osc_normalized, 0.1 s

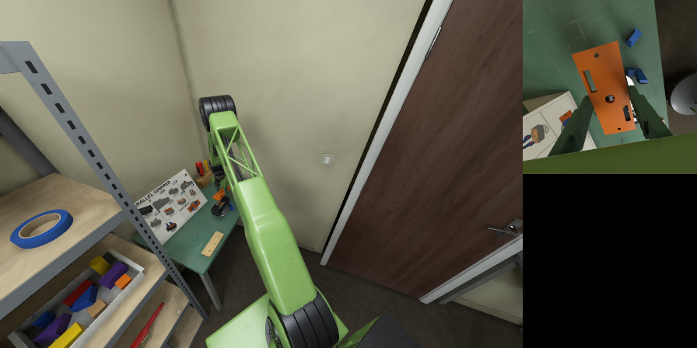R 915 -108 144, 4 0 -100, -86 -51 -3, 57. Base. Camera 12 148 1002, 66 -43 -61, -54 -84 0

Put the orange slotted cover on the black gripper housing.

[-0.057, 0.029, -0.042, -0.004, 0.010, 0.035, 0.05, 0.000, 0.000, 0.000]
